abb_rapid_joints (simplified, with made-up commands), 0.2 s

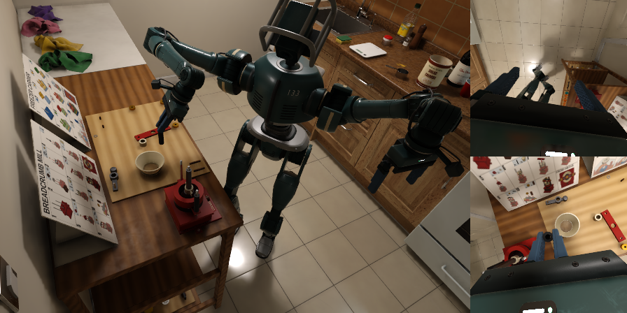R joints 126 51 -106 116 -96 100 101, 458 -277 290, 38 -36 -85, -68 -74 1, 17. L joints 150 49 -130 65 -62 114 -125, 438 432 433, 0 1 -100, 72 -69 0, 110. Torso joints 407. Base. Camera 1095 266 989, -66 -27 -71, -47 88 10
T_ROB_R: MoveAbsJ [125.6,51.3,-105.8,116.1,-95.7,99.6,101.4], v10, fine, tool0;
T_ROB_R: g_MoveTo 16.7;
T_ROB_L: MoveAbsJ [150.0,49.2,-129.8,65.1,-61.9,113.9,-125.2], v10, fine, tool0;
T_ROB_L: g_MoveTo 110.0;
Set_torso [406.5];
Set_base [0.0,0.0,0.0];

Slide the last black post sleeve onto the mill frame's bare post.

T_ROB_R: MoveAbsJ [124.6,40.9,-102.6,109.9,-92.5,98.6,101.1], v400, fine, tool0;
T_ROB_R: g_MoveTo 0.0;
T_ROB_L: MoveAbsJ [150.0,49.3,-129.8,65.3,-61.9,113.8,-125.2], v10, fine, tool0;
Set_torso [407.3];
